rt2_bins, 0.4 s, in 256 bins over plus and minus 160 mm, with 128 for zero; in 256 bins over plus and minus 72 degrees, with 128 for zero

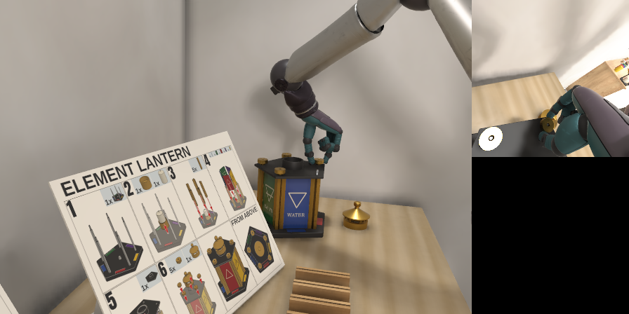R 449 -280 964, 0 0 -100, -83 -55 0, 13, tips 15 26 124, 15 65 125, 6 43 74, -10 41 66, -22 39 59. Base. Camera 432 821 1255, 20 -94 -26, -98 -21 3

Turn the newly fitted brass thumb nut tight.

0 128 128 128 128 128 128 255 132 161 113 135 100 112 128 128 126 128 128 126 129 128 125 128 128 128
